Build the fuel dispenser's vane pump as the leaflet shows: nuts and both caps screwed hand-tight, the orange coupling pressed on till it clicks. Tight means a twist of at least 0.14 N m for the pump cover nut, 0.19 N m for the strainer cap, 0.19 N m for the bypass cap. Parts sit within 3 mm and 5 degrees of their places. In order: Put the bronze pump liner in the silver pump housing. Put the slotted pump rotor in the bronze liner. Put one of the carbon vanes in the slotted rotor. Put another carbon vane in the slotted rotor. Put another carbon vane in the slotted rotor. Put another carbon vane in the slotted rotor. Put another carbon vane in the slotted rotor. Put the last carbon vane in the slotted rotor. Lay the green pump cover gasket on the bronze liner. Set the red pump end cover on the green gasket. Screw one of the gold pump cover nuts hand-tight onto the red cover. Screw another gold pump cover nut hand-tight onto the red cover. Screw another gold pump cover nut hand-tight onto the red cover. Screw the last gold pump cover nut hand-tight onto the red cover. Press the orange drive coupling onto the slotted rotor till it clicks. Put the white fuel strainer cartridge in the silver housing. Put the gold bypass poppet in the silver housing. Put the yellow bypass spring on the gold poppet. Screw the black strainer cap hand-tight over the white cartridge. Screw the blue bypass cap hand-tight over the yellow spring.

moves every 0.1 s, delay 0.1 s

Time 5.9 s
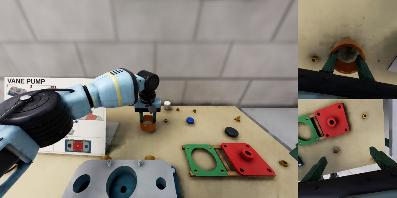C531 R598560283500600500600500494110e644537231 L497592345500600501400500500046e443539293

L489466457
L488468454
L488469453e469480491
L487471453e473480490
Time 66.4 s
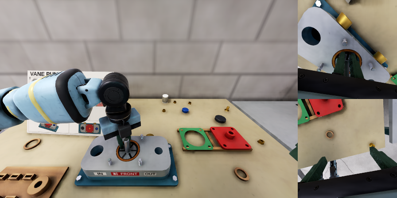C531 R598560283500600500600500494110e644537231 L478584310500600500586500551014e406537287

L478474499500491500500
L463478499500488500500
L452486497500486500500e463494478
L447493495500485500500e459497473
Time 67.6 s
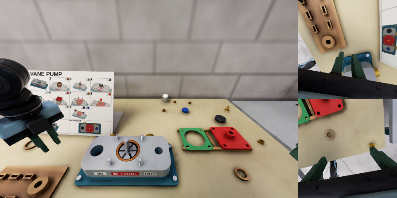C531 R598560283500600500600500494110e644537231 L422575299499600500545500590020e366538251

L451509478500485500500
L452510477500485500500
L454511475499486500500
L455512473499486501500
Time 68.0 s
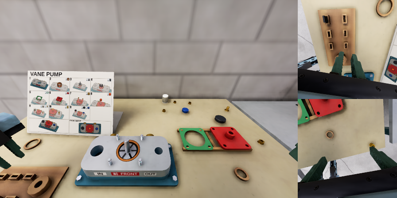C531 R598560283500600500600500494110e644537231 L401580290500600501523499597020e357544230

L458512473500486501500
L466512477500489500500
L476510483500492500500
L488506492
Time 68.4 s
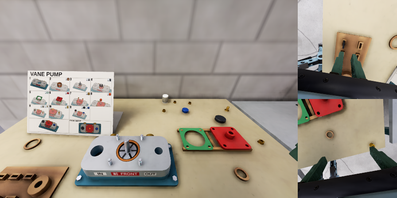C531 R598560283500600500600500494110e644537231 L383585278500600500504500600020e354548210

L497502498500499501500
hold
hold
L501507500500501499500
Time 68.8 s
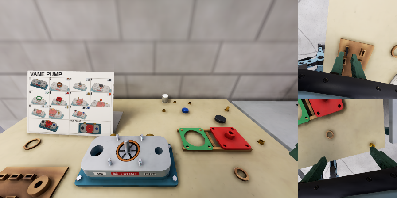C531 R598560283500600500600500494110e644537231 L380586276499600500500500600020e355548206

L503515500500502499500e499503498
L503517499e499504498
L502514499500501500500e499502498
L500508500e500500499
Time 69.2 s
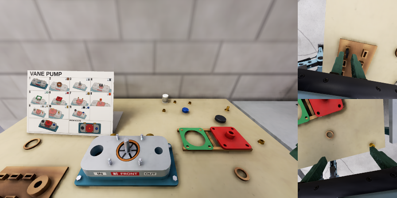C531 R598560283500600500600500494110e644537231 L381591275500600500502500600020e355549205

L500503500e499500500
Le500501500
hold
hold
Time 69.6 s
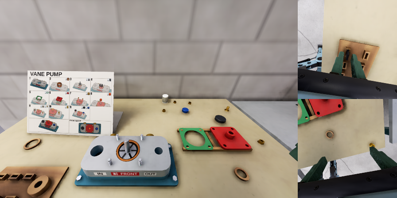C531 R598560283500600500600500494110e644537231 L381594275500600500502500600020e355549205

L500500500500500500480
hold
hold
hold
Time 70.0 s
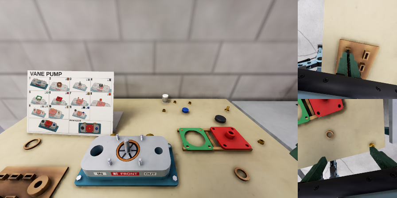C531 R598560283500600500600500494110e644537231 L381593275500600500502500600005e355549205

hold
hold
L500493500
L500486500
L500481500
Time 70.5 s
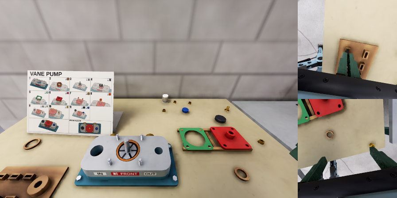C531 R598560283500600500600500494110e644537231 L381591275500600500502500600004e355549205

L502478501
L513476503500504500500
L526475506499508500500
L537476508499511500500
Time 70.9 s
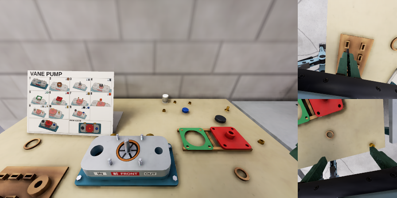C531 R598560283500600500600500494110e644537231 L385582276500600500506500600004e355548208

L543477509500512500500
L545478509500512500500
L546479510500512499500e509484541
L546479510500513499500e514480544
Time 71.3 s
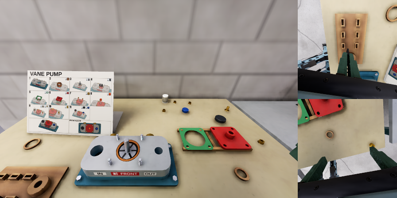C531 R598560283500600500600500494110e644537231 L404571281499600500524500597004e356544225

L546480510500513500500e517479544
L547481510500513500500
L547482510500512499500
L547483510500512499500
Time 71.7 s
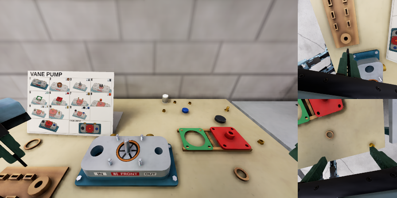C531 R598560283500600500600500494110e644537231 L424563285499600500543500590004e363535245

L548483510500512499500
L549485510500513500500e534480537
L549486510500513500500e537480534
L548488510500512499500e538484531
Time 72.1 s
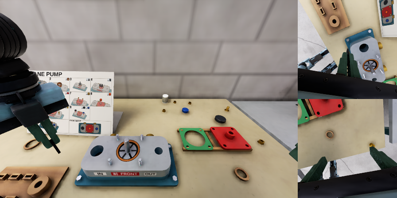C531 R598560283500600500600500494110e644537231 L445555290499600500560501580004e377527263

L549490510500512499500e540487529
L549493511500513500500e542489527
L550497511500513500500e543493525
L549505510501512499500e542497522
